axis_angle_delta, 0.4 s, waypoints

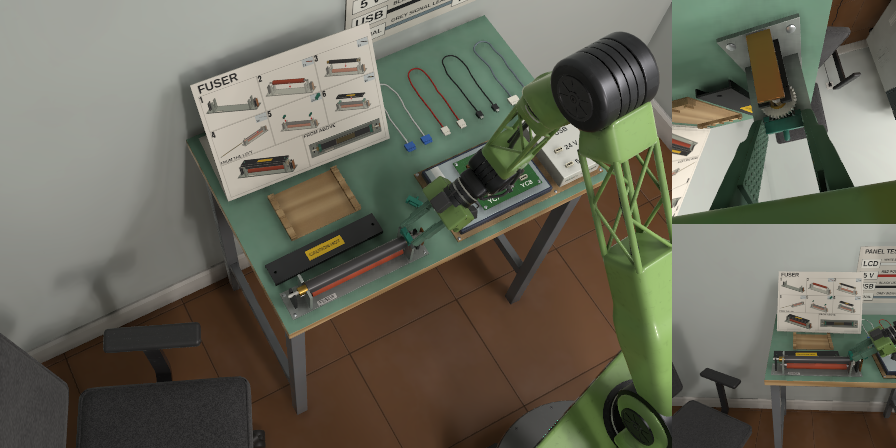R 671 67 75, 23 78 -58, -96 29 0, 37. Camera 245 760 1680, 31 -33 -89, -70 -71 2

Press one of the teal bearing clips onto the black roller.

position: 0.0 0.1 -0.4; rotation: 0.98 -0.18 0.04 0.6; gripper: 0.0
